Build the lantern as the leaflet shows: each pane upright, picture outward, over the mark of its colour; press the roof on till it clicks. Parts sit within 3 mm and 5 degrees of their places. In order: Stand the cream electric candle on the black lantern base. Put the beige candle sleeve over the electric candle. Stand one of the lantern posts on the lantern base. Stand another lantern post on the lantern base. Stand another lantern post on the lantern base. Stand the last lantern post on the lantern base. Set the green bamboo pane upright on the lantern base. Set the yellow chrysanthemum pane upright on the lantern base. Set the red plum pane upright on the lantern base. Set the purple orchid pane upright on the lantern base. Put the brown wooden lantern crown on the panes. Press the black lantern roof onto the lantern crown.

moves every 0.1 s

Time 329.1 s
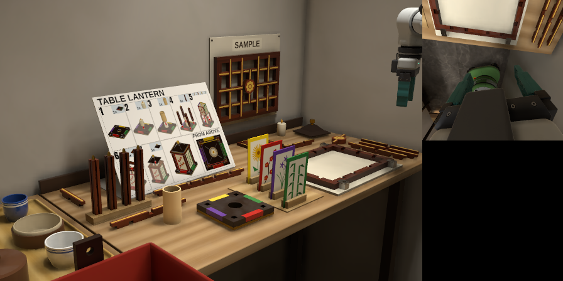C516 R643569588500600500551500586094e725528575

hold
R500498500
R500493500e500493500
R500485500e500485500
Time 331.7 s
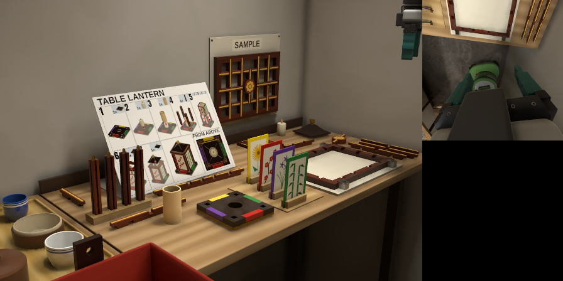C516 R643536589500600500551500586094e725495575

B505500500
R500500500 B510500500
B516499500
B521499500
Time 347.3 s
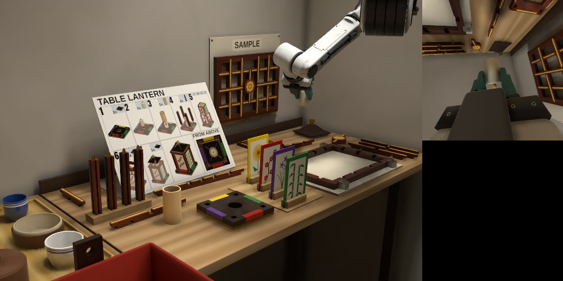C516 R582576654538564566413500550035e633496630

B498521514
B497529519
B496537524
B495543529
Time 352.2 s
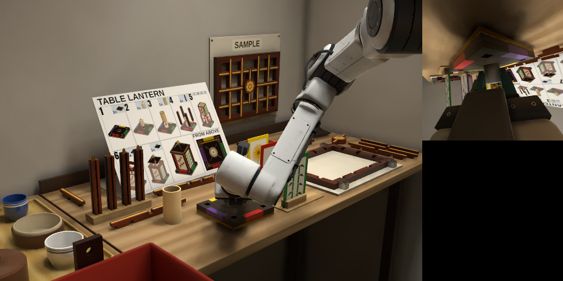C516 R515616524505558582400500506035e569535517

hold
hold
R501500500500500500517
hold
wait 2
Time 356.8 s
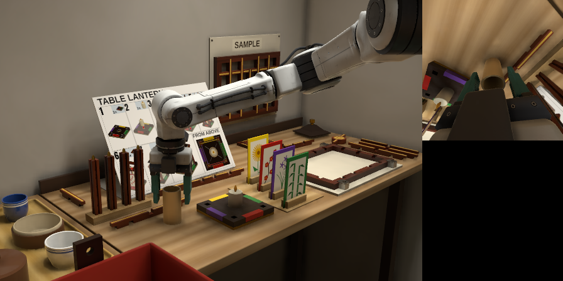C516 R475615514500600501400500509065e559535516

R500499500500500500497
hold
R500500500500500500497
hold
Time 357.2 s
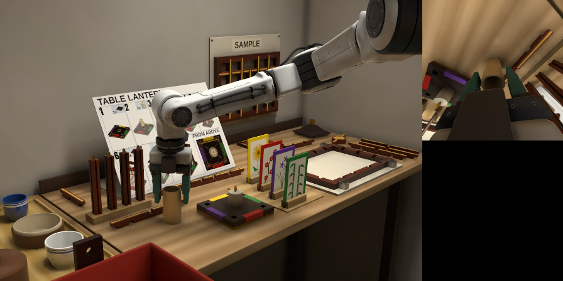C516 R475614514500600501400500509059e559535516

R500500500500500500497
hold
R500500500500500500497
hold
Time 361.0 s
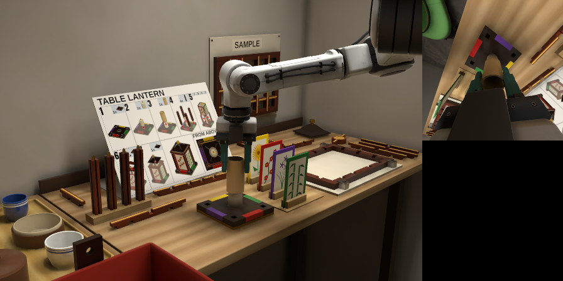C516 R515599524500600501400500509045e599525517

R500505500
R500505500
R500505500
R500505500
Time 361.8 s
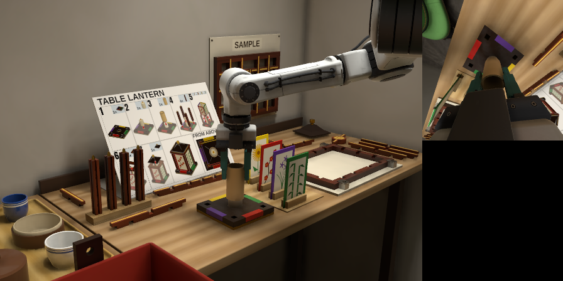C516 R515603524500600501400500509045e599528516

R500505500
R500505500
R500505500
R500505500
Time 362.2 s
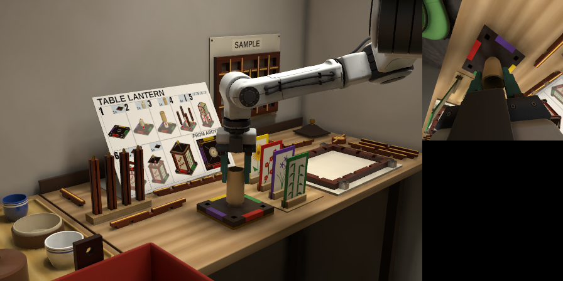C516 R515605524500600501400500510045e598529516

R500505499
R500505499
R500505500
R500504501
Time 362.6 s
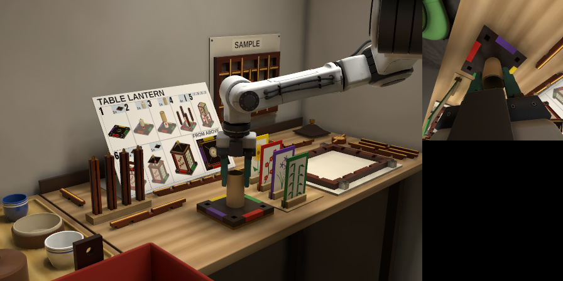C516 R515608524500600501400500510045e598531515

hold
hold
R500501500500500500517
hold
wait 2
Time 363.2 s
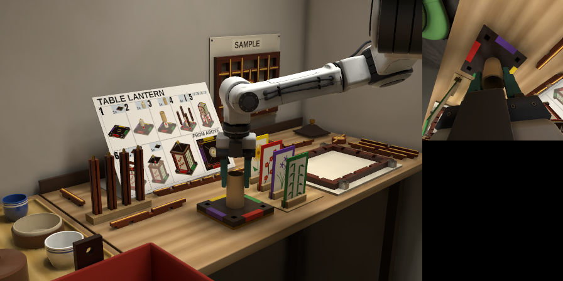C516 R515609524500600501400500510050e598531515

hold
hold
hold
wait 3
R500487500
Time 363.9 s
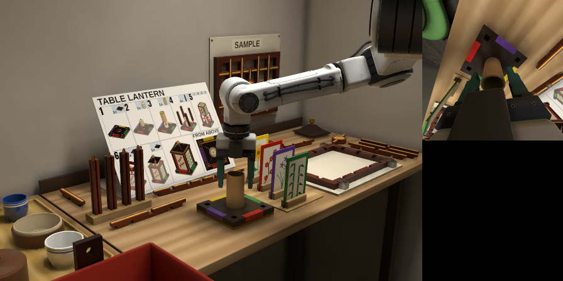C516 R515609524500600501400500510062e598531515

R500474500
R500464500
R498460500500501500497e500476506
R489458502500504500500e491475508
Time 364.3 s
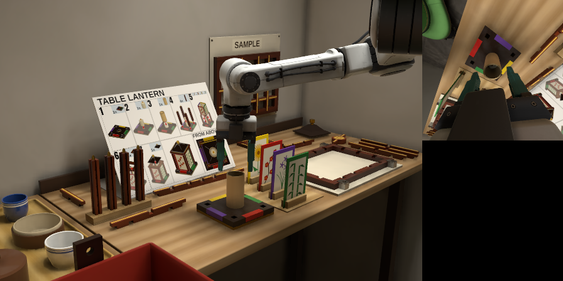C516 R514595524499600501401499510062e599523517

R478460504500507500500e478477510
R466465506499511500500
R458469507499515500500
R451474508500517500497
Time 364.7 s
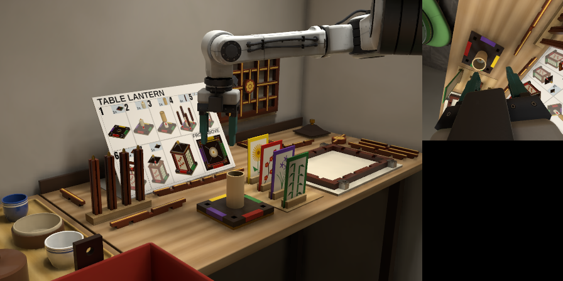C516 R501580527500600500403500525059e587515521

R447480509500518500500
R444486510500519500497e443491501
R443490510500520500500e442492497
R444495509500520500497e442495493
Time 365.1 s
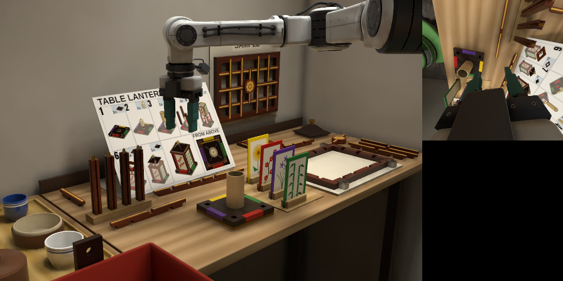C516 R478573531500600500414500551053e563512522

R447501509500519500500
R451505509501517501497
R457509508501515501500
R471513505501510500497
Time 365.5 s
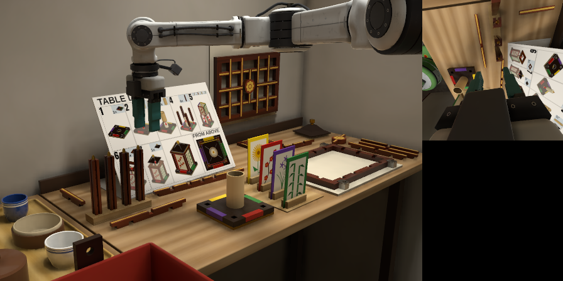C516 R457575535500600499430501571047e541513517

R484515503501506500500
R494510503501502501497
hold
R501500500500500500500
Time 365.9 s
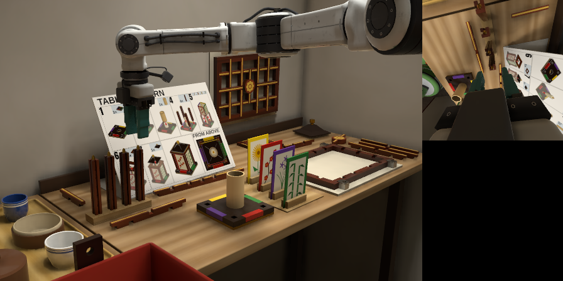C516 R453579536500600500433500575041e536515514

hold
R500500500
hold
hold
R501509500
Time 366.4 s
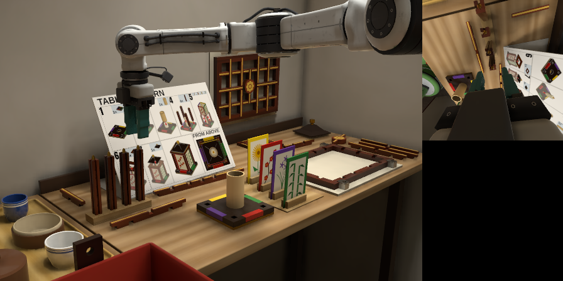C516 R453579536500600500434500575041e536515514

R501519500e501508498
R500524500e501510497
R499523500e499510497
R500522500
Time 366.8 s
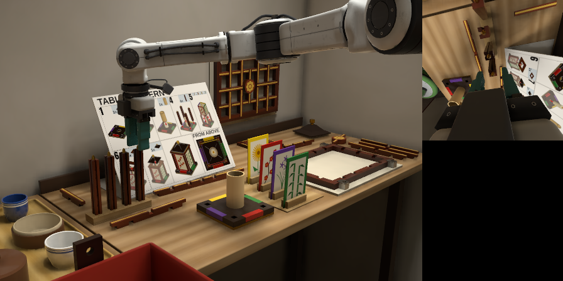C516 R453588536500600500434500575041e535519513

R500518500
R501510500
hold
hold
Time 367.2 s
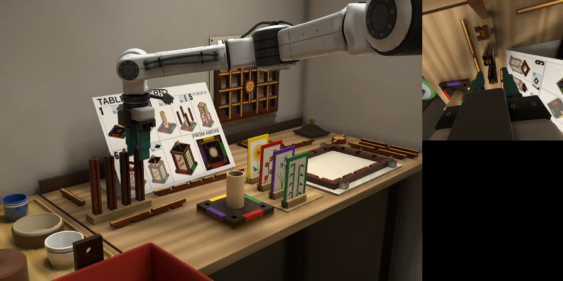C516 R453593536500600500434500575041e535522512

R500500500500500501460
hold
hold
R500499500
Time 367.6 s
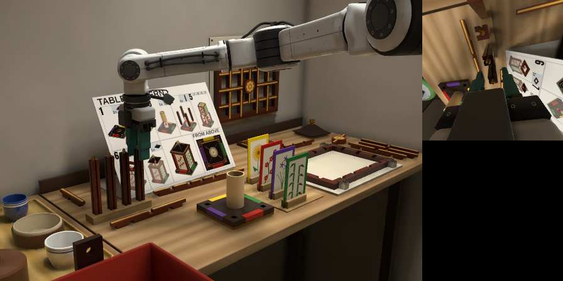C516 R453593536499600500434500575041e535522513

hold
hold
hold
hold
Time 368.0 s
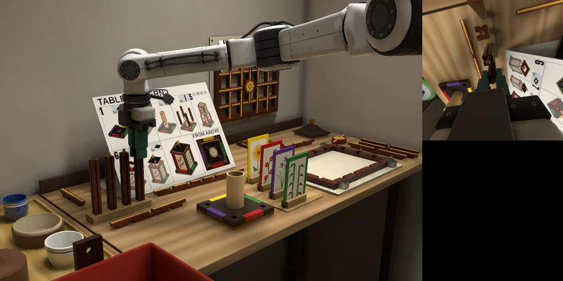C516 R453593536499600500434500575018e535522513

hold
hold
R500488500
R502477500
R513472501
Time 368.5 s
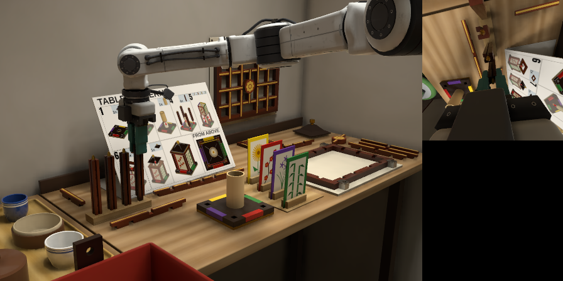C516 R453588536499600500434500575017e536520513

R526476502500501500500e529487514
R540484504e542490517
R549493505
R555499506
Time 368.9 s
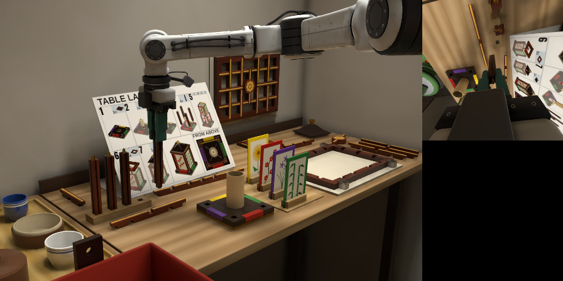C516 R468582537499600500434499575017e553517520

R557499506500501499500
R557501505e554500505
R556502505499501499500e555499501
R554502505499501500500e552500498
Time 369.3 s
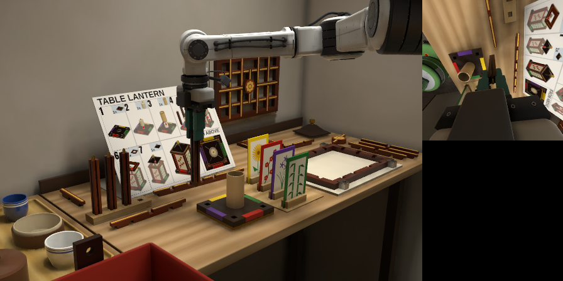C516 R492582539500600500435499576017e576517522

R550502505
R545503504
R540505504500501499500
R529508503
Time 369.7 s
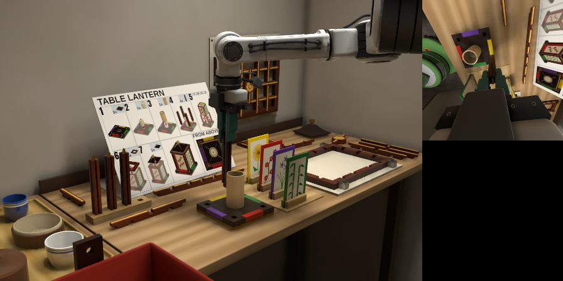C516 R512583541499600500436500577017e595519519

R518509502
R508507501
hold
hold
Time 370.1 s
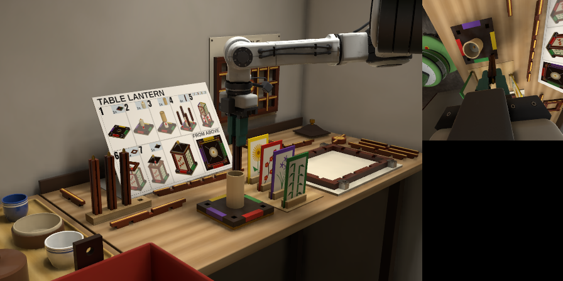C516 R516586541500600500436500577017e599520518

hold
R500500500
R500503500
R499505500
R499505500
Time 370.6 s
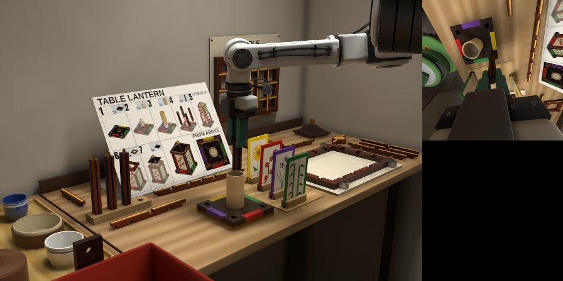C516 R516587541500600500436500577017e599521518

R500505500
R500505500
R500506500e500500500
R500506500
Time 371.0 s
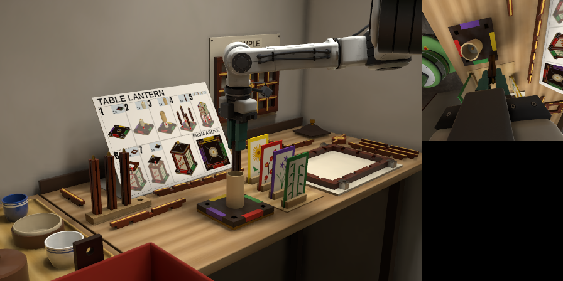C516 R516590541500600500436500577017e598522517

R500505500
R500505500
R500504500
hold
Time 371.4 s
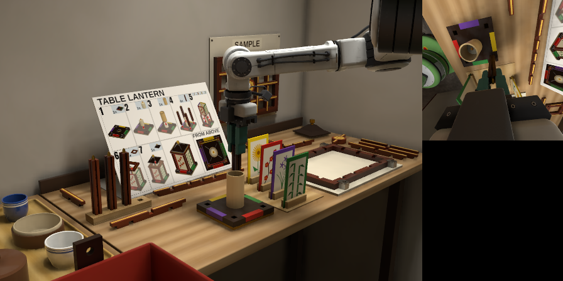C516 R516592541500600500436500577017e598523517

hold
R500500500
hold
hold
hold
R500500500500500500517
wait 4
